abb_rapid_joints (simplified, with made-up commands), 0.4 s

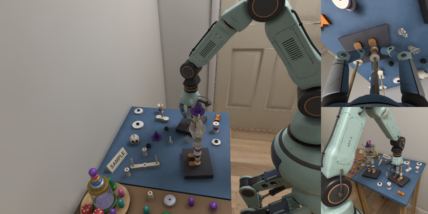R joints 10 19 115 6 35 -46, 414 -73 870, 2 2 -100, 86 52 3, 33, tips 0 -24 146, 22 12 147, -21 12 147. Torso joints 225. Base. Camera 303 760 1549, 23 -78 -59, -97 -23 -8
MoveAbsJ [10.5,19.4,114.6,5.9,35.5,-46.2], v10, fine, tool0;
g_MoveTo 33.3;
Set_thumb [0.0,-24.1,146.2];
Set_index [21.8,12.5,147.0];
Set_middle [-21.3,12.5,146.7];
Set_torso [225.1];
Set_base [0.0,0.0,0.0];

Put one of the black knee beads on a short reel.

MoveAbsJ [10.6,17.1,114.0,5.5,38.3,-45.8], v30, fine, tool0;
g_MoveTo 33.1;
Set_thumb [0.0,-25.0,146.2];
Set_index [21.0,12.6,147.0];
Set_middle [-21.6,12.6,146.7];
Set_base [-0.1,0.2,0.0];
